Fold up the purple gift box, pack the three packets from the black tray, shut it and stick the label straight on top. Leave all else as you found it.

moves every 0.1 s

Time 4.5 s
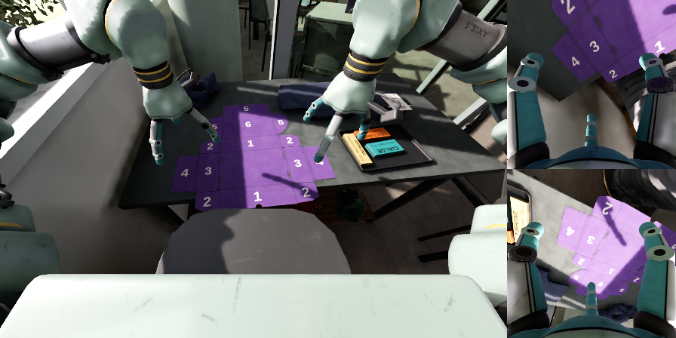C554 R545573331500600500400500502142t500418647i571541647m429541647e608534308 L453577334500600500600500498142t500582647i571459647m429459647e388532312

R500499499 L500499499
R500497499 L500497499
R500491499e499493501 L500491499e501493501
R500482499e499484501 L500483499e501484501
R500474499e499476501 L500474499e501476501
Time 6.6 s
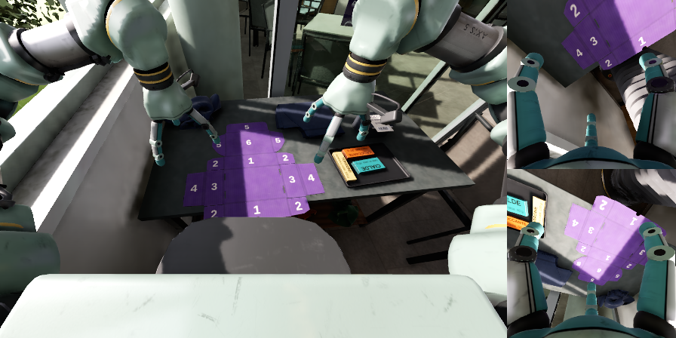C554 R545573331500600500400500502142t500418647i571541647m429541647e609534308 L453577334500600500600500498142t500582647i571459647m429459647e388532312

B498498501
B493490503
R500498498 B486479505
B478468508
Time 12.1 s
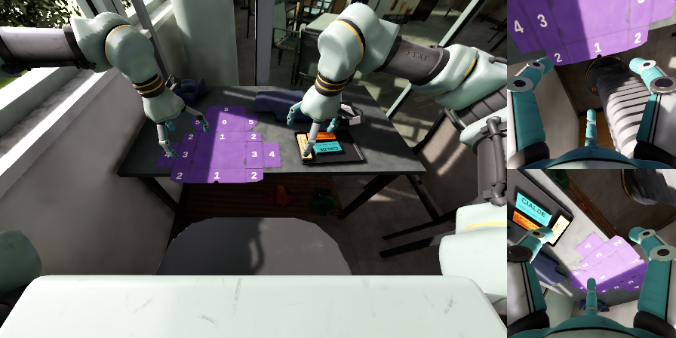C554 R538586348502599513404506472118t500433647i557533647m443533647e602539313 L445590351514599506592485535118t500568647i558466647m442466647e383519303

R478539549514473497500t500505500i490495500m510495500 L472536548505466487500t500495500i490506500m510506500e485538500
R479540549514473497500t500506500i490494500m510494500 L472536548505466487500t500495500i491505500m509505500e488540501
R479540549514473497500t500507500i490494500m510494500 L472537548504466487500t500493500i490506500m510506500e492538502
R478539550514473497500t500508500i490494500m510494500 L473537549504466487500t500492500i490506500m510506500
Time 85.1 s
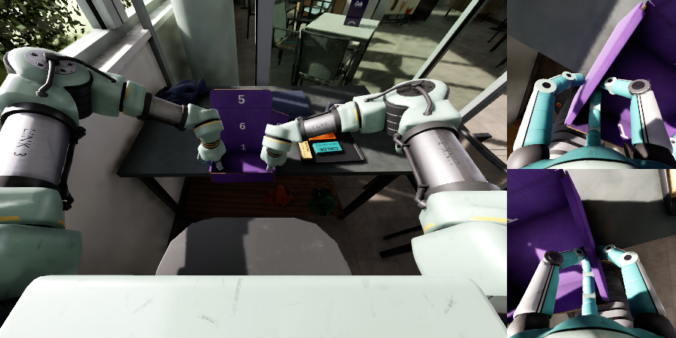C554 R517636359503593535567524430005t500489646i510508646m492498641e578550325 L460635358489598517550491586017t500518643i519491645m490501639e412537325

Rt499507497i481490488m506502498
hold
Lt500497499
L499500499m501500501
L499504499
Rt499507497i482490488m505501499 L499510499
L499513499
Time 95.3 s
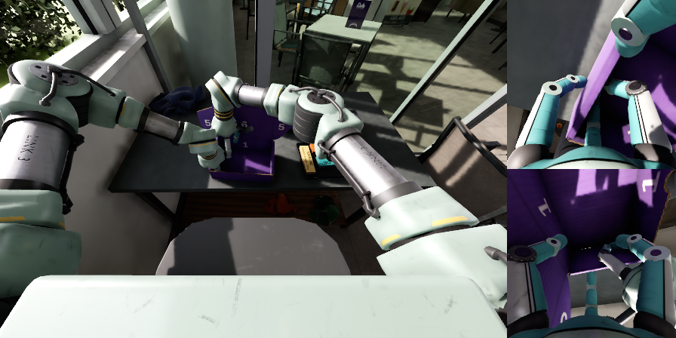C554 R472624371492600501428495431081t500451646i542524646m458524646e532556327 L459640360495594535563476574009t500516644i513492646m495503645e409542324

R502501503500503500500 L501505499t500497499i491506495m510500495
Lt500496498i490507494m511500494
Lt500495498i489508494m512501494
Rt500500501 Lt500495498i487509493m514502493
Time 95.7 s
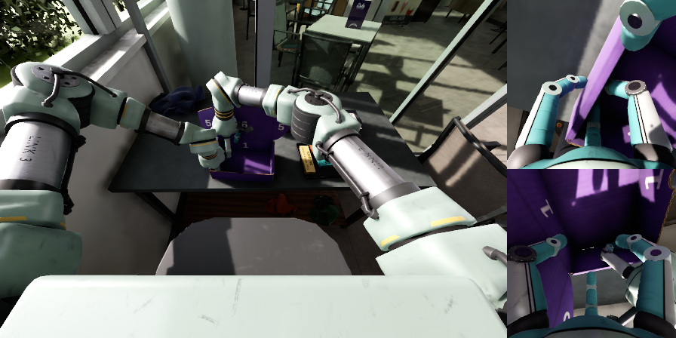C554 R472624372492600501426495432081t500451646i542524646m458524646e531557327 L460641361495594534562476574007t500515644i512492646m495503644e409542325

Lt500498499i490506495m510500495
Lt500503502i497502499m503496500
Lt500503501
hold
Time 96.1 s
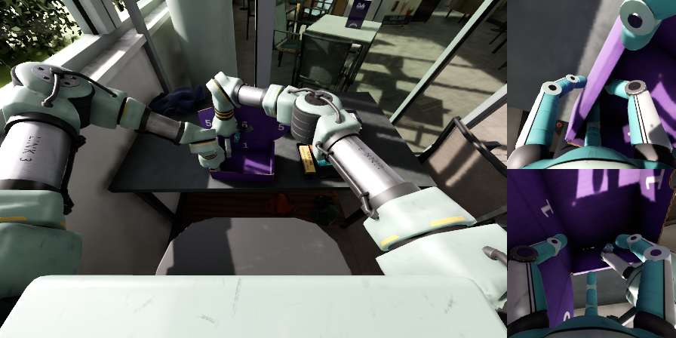C554 R472624372492600501426495432081t500451647i542524646m458524646e531557327 L460641361495594534563476574009t500517645i513491646m495503645e409542325

Lt500500499i495504497m506497498
Lt500495497i490507494m511501494
Lt500492497i486509492m514503492
Lt500493497i486509492m514502492
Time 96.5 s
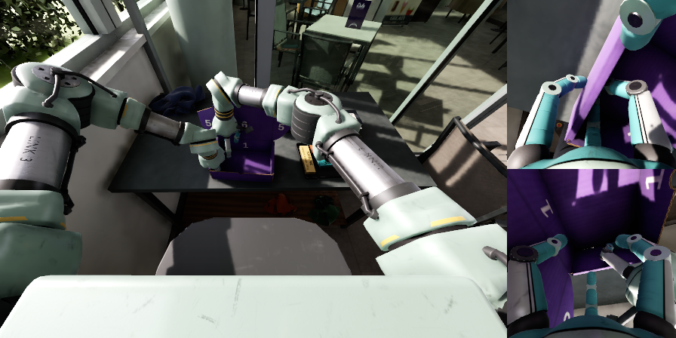C554 R472624372492600501426495432081t500451647i542524646m458524646e531557327 L460641361495594534562476574007t500515644i513492646m496503644e409542325

Rt500500499 Lt500500501i493505497m506498498
Lt500503502i497502499m503496500
Lt500503501
R501501499t500499500 Lt500501500i496503498
R501504498 Lt500496498i491507495m509500495
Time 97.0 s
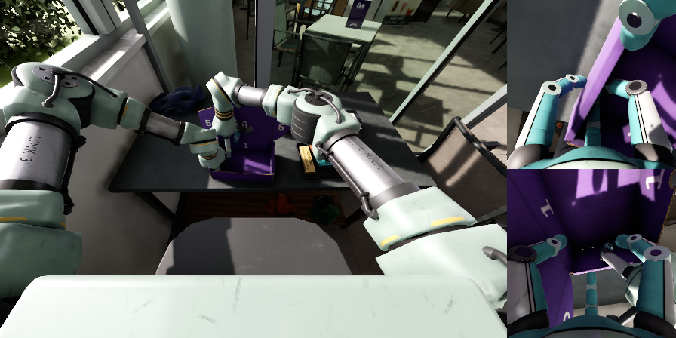C554 R472624372492600501426495433081t500452646i542524646m458524646e531557327 L460641361495594534563476574010t500518645i513491646m495503645e409542325

R502508498 Lt500491496i486510492m514503492
R504512498 Li486509492m514502492
R507516498 Lt500497499i491507495m510500496
R509519497
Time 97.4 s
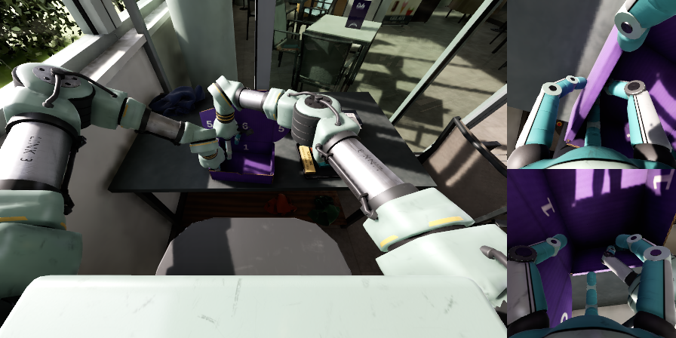C554 R472627372491600502427494432081t500451646i542524646m458525645e532559327 L460641361495594533562477575007t500514644i512491646m495503645e409543325

R510521497 Lt500494497i487511492m515503491
R511526497m500499502
R510529497m502497503 Lt500493497i486511492m516503491
R509527497m504496504
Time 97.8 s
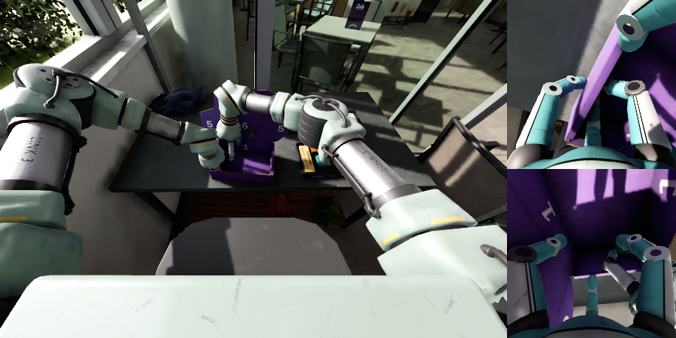C554 R473629373486599504427493432086t500451646i542524646m453530643e537561329 L459641362495594533562477575007t500514644i511491646m495503645e409543326

Rm506493506
Rm507491506 Li486511491
Rm508490507
Rm509489507
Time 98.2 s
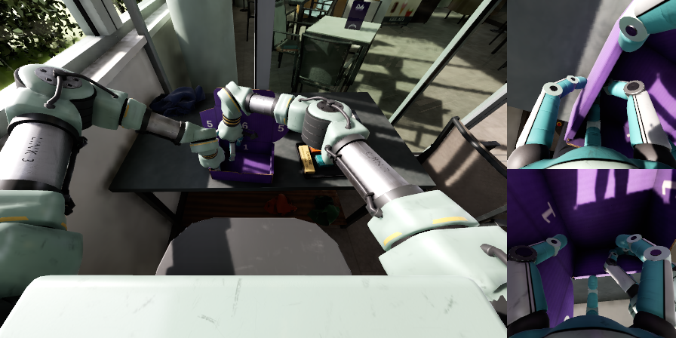C554 R474629374484599505427491432086t500452646i542524646m453530643e539562329 L459641362495594533562477575007t500514644i511491646m495503646e409543326

R504519497m510487507
R499505497m511486506 Lm516503490
R498491496m507489505
R505479493t500504500i496497500m505493500
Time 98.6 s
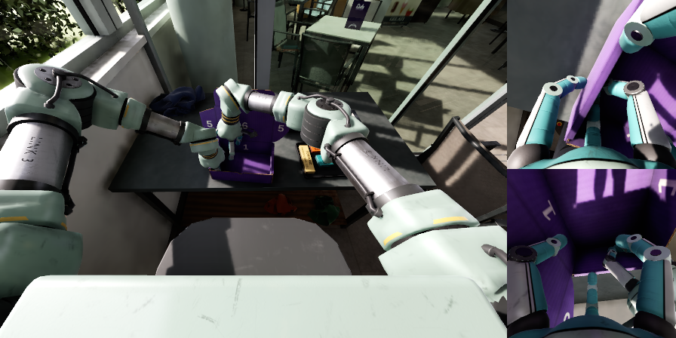C554 R473627373485599503427492432083t500451646i542524646m456526649e537560329 L459641362495594533562477575007t500514644i511491646m496503646e409543326

R519471490498499493500t500508499i491494499m508494497
R533465483499493495500t500501500i500500501m500501497
R544469477500484494500t500496501i504503501m497503499
R550476470500472492500t500495501
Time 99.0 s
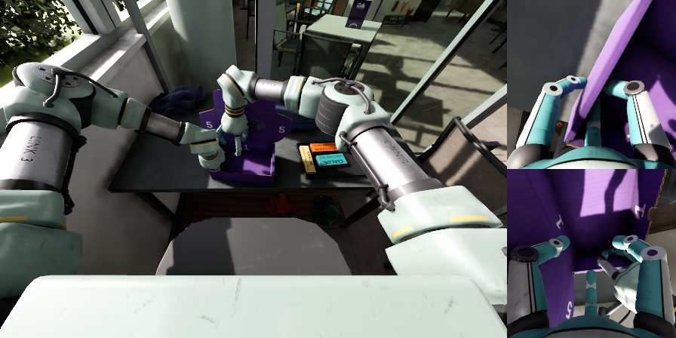C554 R483618367492600502432496427076t500454647i539523647m460522647e547551329 L460641361495594534563477574007t500514644i511491646m495504645e409543325

R546483470500467492500i503502500
R530490479500476494500
R514495490
hold
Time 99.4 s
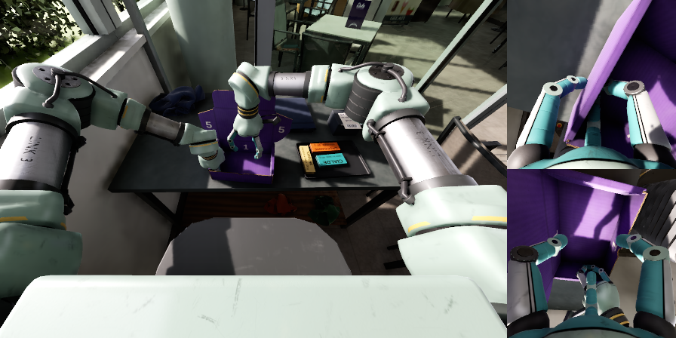C554 R495613360500600501457501410081t500452647i542525647m458524647e558544329 L459641361495594534563476574007t500514644i511491646m495504645e409543325

Li486510492
R500499499499500500500
hold
hold
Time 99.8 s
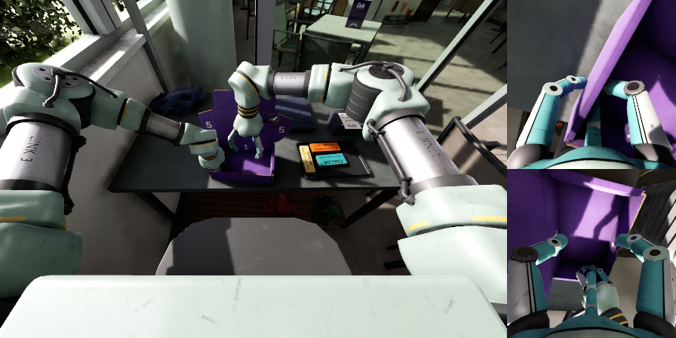C554 R495613360500600500457500410081t500452647i542525647m458524647e558544329 L459641361495594534563476574007t500514644i511491646m495504645e409543325

hold
R532500497500495500500t500498500i501500500m499501500 Lt500496498i491507495m510502494
R563501495500490500500 Lt500499500i498502499m503500499
R588502493501486500500m499501500 Lt500501500i501499500m499499500
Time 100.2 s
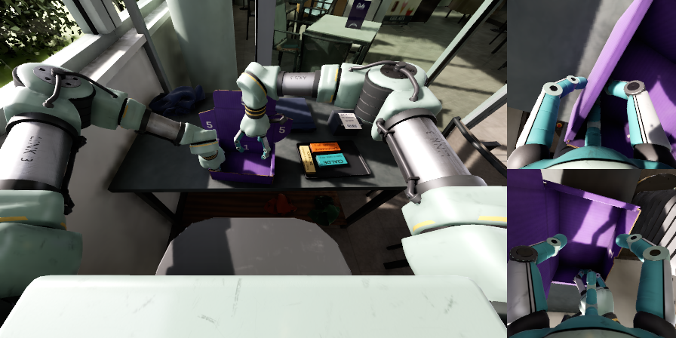C554 R504614359500600500462500408082t500451647i542525647m458524647e567544328 L460641361495594534563476574008t500515645i511491646m495504646e410543325

R591502492500485500500 L501499499t500502500i502499500m498499500
R588502496500486500500 L500489500497499499500t500503500i503499500m497498500
R585503502500486500500 L499477501492498497500t500505500i504498500m494496500
R580504513500487500500 L498462504486494496500t500510501i510496500m482485500e492484495
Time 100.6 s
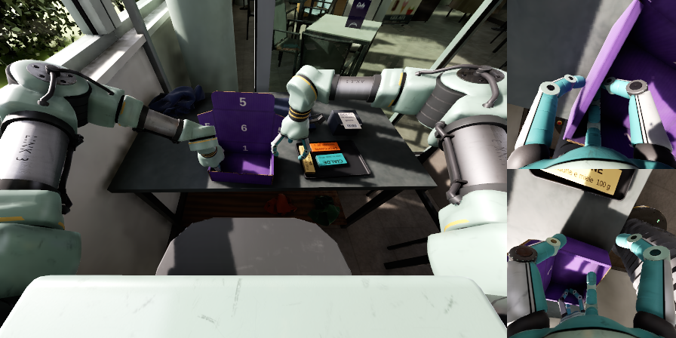C554 R535615357500600501479501402083t500450647i543525647m457525647e593542319 L459638361495595531562479576015t500519645i515489646m491502646e408540324

R577506524500488499500 L497455503481491494500t500507501i508498500m486486501
R573507538500489499500 L492450499479489492500i505499500
R570509547500489499500 L484450493479488488500
R565509550500490500500 L472456483485491484500t500500501m499498500
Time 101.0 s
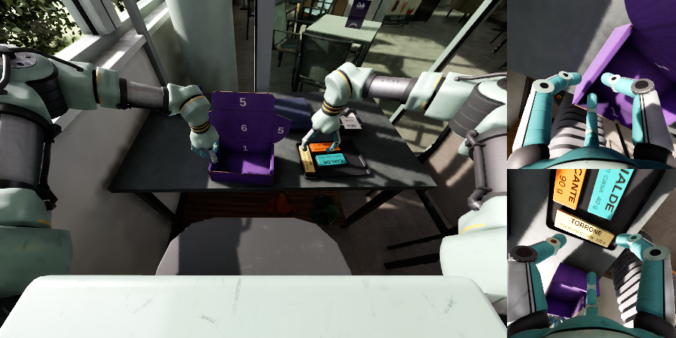C554 R562618369500600500493500400083t500450647i543525647m457525647e603543313 L456622361502600507550493586035t500526646i522487646m478488647e402533321

R561509549500491500500 L462464475492493480500m500499500
R548506539501492499500 L453469468498495477500
R533503527501494499500 L448470464500495475500
R516501514 L446469463500495475500
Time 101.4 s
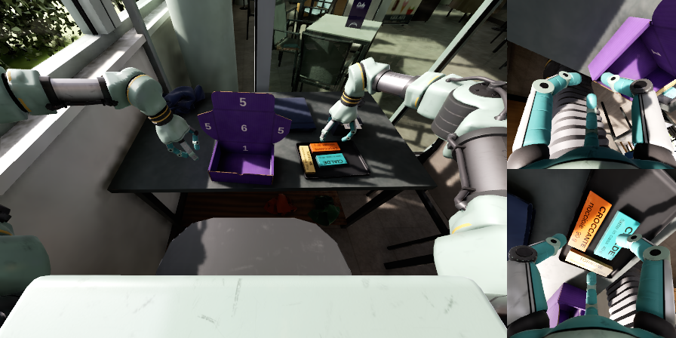C554 R582621384500600500503500400083t500450647i543525647m457525647e598547316 L442610351528596501541487590035t500525647i522487646m478487647e377534302

L446469463500495475500
R501499501 L454473468500496478500
L464479474500497482500
L479487484500498488500
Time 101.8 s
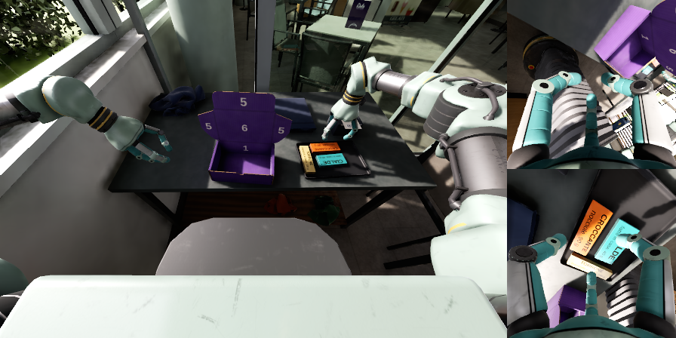C554 R584621386500600500504500400083t500450647i543525647m457525647e597547318 L426600340553585504531476592035t500525647i522487646m478487647e360541277

R501500499 L490493492
L498497498
hold
hold
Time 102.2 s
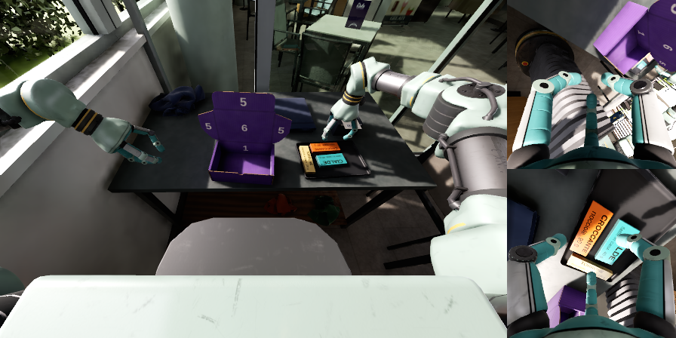C554 R583621386500600500504500400083t500450647i543525647m457525647e597548317 L423598338558582504529475592035t500525647i522487646m478487647e358542273

hold
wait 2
R500498498
L501500499
hold
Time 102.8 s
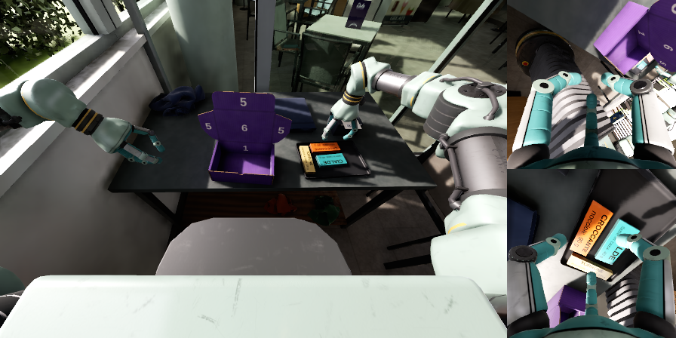C554 R583621386500600500504500400083t500450647i543525647m457525647e597547317 L423598338557582504529475592035t500525647i522487646m478487647e358542273

hold
R500499498
L500498498
R501501493500499500500t500495500i505503500m495503500
R503509478500498500500
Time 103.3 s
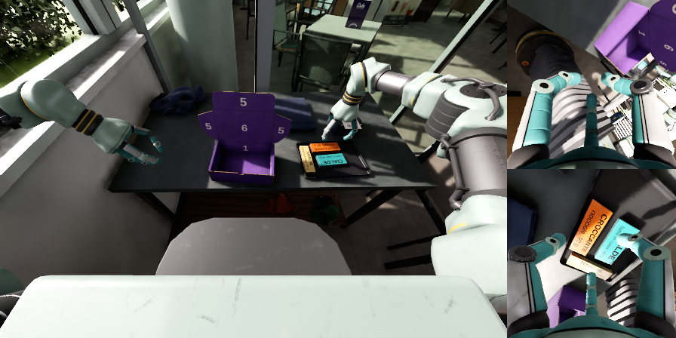C554 R583621385500600500504500400089t500447647i545526647m455526647e598547317 L423599338557582504529475592035t500525647i522487646m478487647e358542273

R505517461500497500500
R507522451500496500500
R506525451
R504531463500497501500
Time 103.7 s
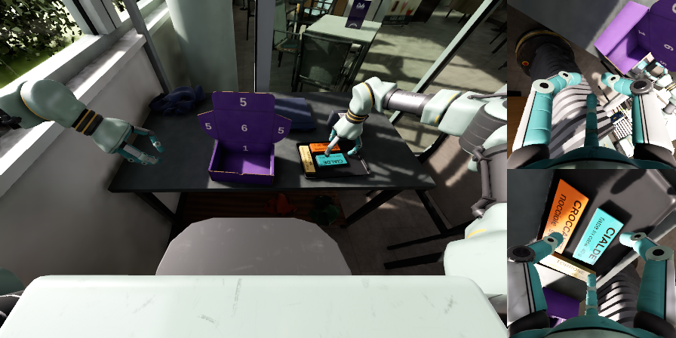C554 R585630369501600501508500400094t500445647i547527647m453528647e610549308 L423598338557582504529475592035t500525647i522487646m478487647e357542273

R502536476
R501535489
R501529495
R500518499
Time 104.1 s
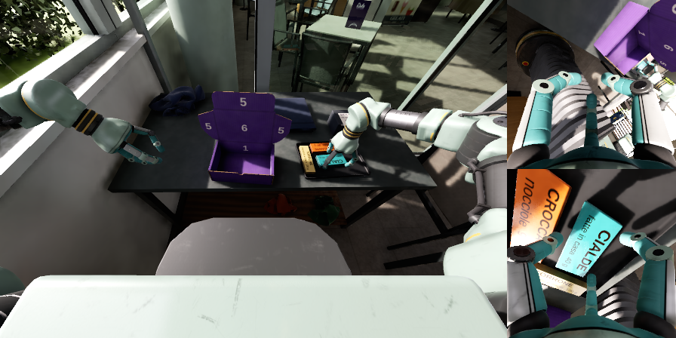C554 R585642365500600500510500400094t500445647i547527647m453528647e613556305 L423599338557582504529475592035t500525647i522487646m478487647e358542273

R500509499t500505500i496498500m504498500
R500502499
Rm504498500
Rt500504500i496498500m504497500
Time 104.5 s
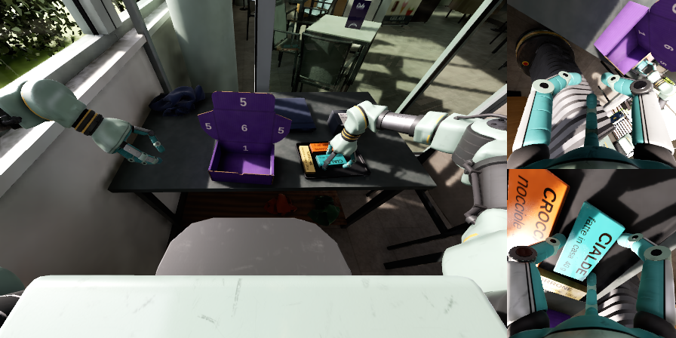C554 R585644365500600500510500400085t500450647i544525647m456526647e613557305 L423599338557582504529475592035t500525647i522487646m478487647e357542273

Rt500504500i496498500m504497500
Rt500505500i496498500m504497500
Rt500500499i496497500m504497500
Ri500499500m504497500
Rt500499500m500499500
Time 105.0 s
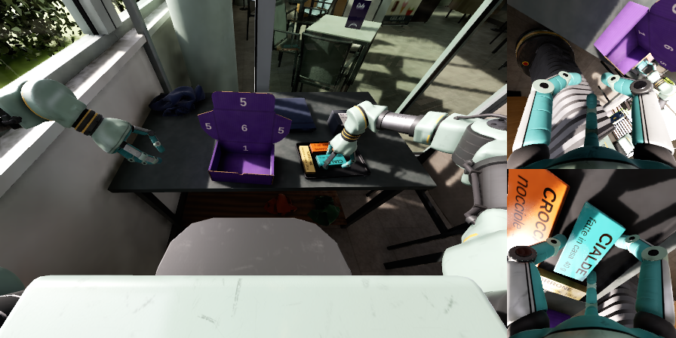C554 R585644365500600500510500400078t500451646i540523647m461523647e613557305 L423599338557582504529475592035t500525647i522487646m478487647e358542273

Rt500506500i496497499m503498499
Rt500511499i490494498m508495498
Rt500512498i486492497m513492497
Ri489493498
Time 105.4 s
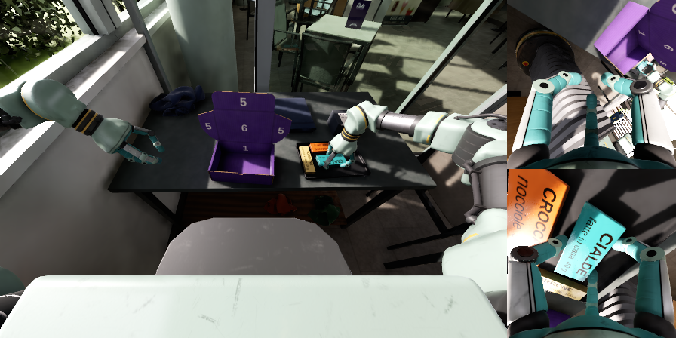C554 R585644365500600500510500400068t500453646i533522646m467522646e613557305 L423599338557582504529475592035t500525647i522487646m478487647e358542273

Rt500514498i492492498m510491498
Ri495491499m505492499
Rt500513498m504491499
R500497499
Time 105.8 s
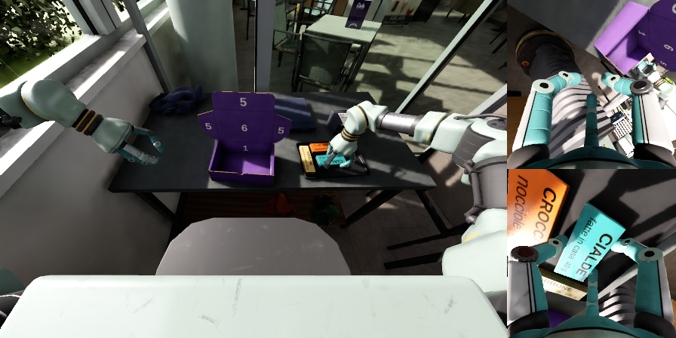C554 R585644365500600500510500400066t500454646i532522646m468521646e613557305 L423599338557582504529475592035t500525647i522487646m478487647e358542273

R500491499i496490498m504490498
R501480499
R501463499
R501449499i498490498m503490498
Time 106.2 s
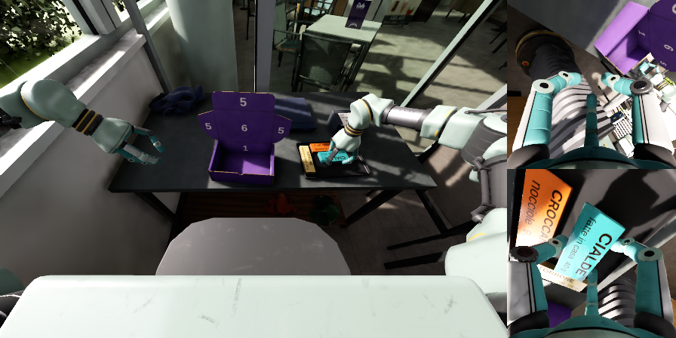C554 R585636365500600500510500400066t500453646i532521646m468521646e614554304 L423599338557582504529475592035t500525647i522487646m478487647e357542273

R499443498
R500449498
R500467499
Ri498491499m502491499
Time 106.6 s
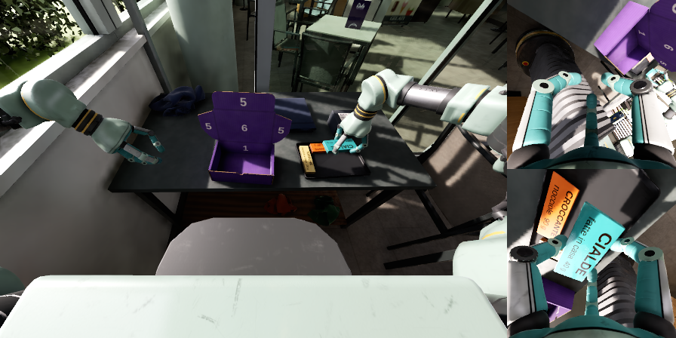C554 R585620365500600501510501400066t500453646i532520646m468520645e616544303 L423599338557582504529475592035t500525647i522487646m478487647e358542273

Ri492494498m507494498 L501499500
hold
hold
hold
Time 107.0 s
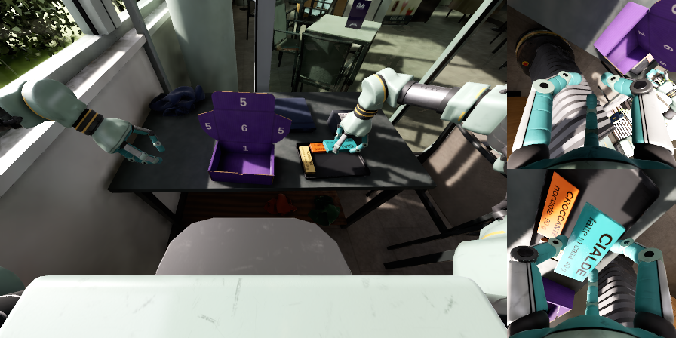C554 R585620365500600500510500400065t500454646i530521646m469521645e616544303 L423599338557582504529475592035t500525647i522487646m478487647e358542273

R470497490500503500500i495492498m506492498
R441495482500505500500
R417494477500507500500
R414494478500507499500
